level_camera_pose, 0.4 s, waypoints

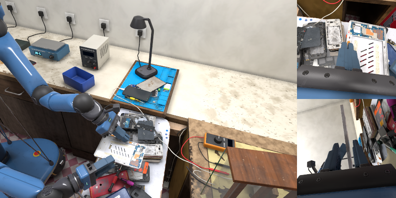R -91 703 423, 79 2 62, -3 100 2, 30. L -43 686 528, 72 68 -16, -24 3 -97, 2. Camera 838, 5 66 75, 100 -8 0
R477676356579502562497600502030 L489671382572568484476503403002

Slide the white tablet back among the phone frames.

R468676349579502562497600501030 L491672384573567487481502402000
